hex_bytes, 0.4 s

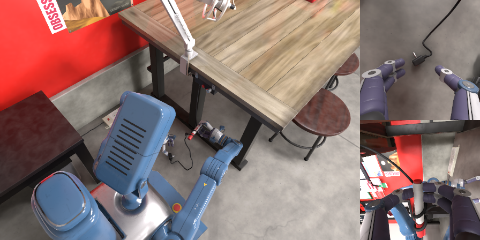R 141 1096 755, -81 -2 59, -2 100 1, 11, tips 0 -17 131, 12 11 130, -12 11 130. L -29 1387 755, 26 94 -23, -32 -15 -94, 61, tips 0 40 145, 12 -39 147, -12 -39 147. Camera 1491, 3 81 58, 100 -3 0

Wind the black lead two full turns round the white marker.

8E28B98A98028B7806FFF80080080080080080080080080083B7E67AA79AA214E782A800800800800800800800800800
